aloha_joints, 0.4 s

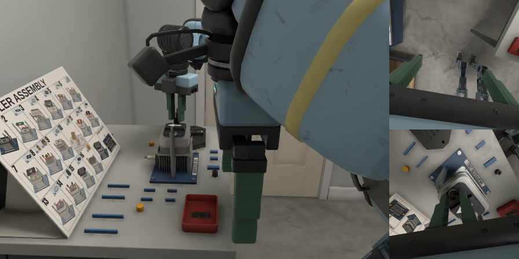R joints 119 52 -84 101 94 -98 168, 510 -286 146, 1 0 -100, -88 48 -1, 20. L joints 130 57 -71 113 -69 115 -118, 411 287 282, 0 0 -100, 0 -100 0, 110. Torso joints 419. Base. Camera 452 575 471, 1 -92 -39, -100 -1 0
[2.265, 0.994, -1.240, 1.969, -1.208, 2.002, -2.063, 1.00, 2.077, 0.912, -1.467, 1.765, 1.634, -1.706, 2.930, 0.18, 0.419, 0.000, 0.000, 0.000]

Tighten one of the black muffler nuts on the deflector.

[2.264, 0.994, -1.240, 1.969, -1.208, 2.002, -2.063, 1.00, 2.067, 0.910, -1.457, 1.765, 1.626, -1.713, 2.724, 0.18, 0.418, 0.000, 0.000, -0.001]
